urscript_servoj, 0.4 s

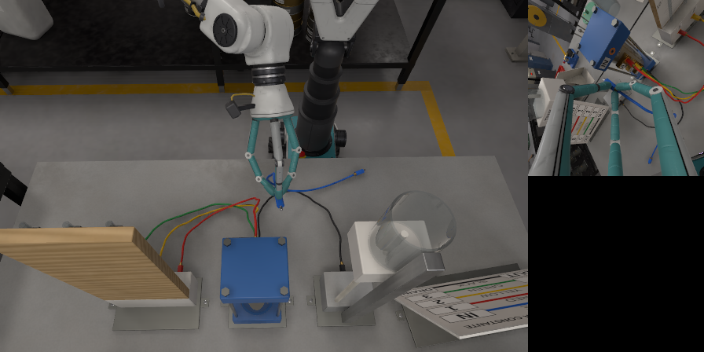R joints 134 49 -124 103 -94 52 46, 669 -179 1140, 66 11 -74, -73 -13 -67, 9, tips 0 -17 200, 7 2 198, -9 2 198. Torso joints 353. Base. Camera 980 -196 1738, -50 -2 -87, -4 100 0
servoj([2.3437, 0.8592, -2.1645, 1.8012, -1.6362, 0.9097, 0.8049])
rq_move(242)
set_thumb([0.000, -0.017, 0.200])
set_index([0.007, 0.002, 0.198])
set_middle([-0.009, 0.002, 0.198])
set_torso([0.353])
set_base([0.000, 0.000, 0.0000])

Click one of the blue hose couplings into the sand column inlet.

servoj([2.2565, 0.8791, -2.1373, 1.7252, -1.7165, 0.9235, 0.8450])
rq_move(245)
set_thumb([0.000, -0.016, 0.199])
set_index([-0.006, 0.000, 0.193])
set_middle([0.005, 0.002, 0.194])
set_torso([0.355])
set_base([0.000, 0.000, -0.0002])
